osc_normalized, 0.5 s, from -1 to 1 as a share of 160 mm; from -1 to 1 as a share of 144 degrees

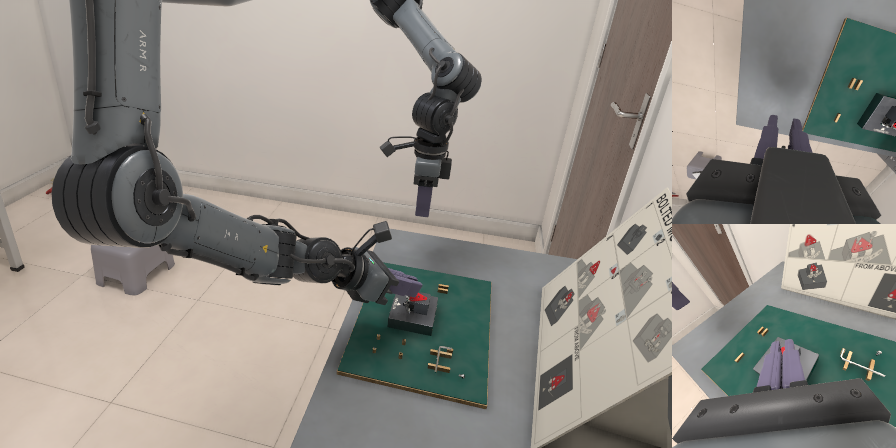R 362 -44 88, 72 51 -47, 58 -82 -1, 6. L 361 201 122, 0 0 -100, 0 -100 0, 20. Base. Camera 380 -804 629, -18 85 -49, 97 22 3

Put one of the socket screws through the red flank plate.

[0.009, 0.006, -0.009, 0.038, -0.058, -0.002, 1.00, 0.000, 0.000, 0.000, 0.000, 0.000, 0.000, 0.58, 0.000, 0.000, 0.000]
